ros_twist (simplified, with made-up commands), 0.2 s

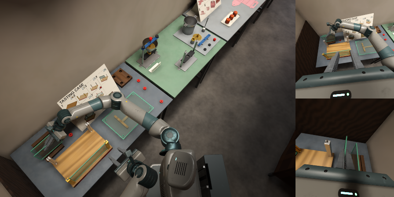R 835 -238 149, 56 52 -65, 71 -70 5, 4. L 378 -112 454, 50 -50 -71, -71 -71 0, 45. Base. Camera 296 129 1437, -8 -48 -87, -100 5 6

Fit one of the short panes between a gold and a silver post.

right_twist: {linear: {x: -0.028, y: 0.042, z: 0.157}, angular: {x: 0.02, y: 0.00, z: -0.85}}
right_gripper: {position: 0.000}
left_twist: {linear: {x: -0.002, y: 0.001, z: 0.001}, angular: {x: 0.00, y: 0.00, z: 0.00}}
left_gripper: {position: 0.045}
cmd_vel: {linear: {x: 0.000, y: 0.000}, angular: {z: 0.00}}
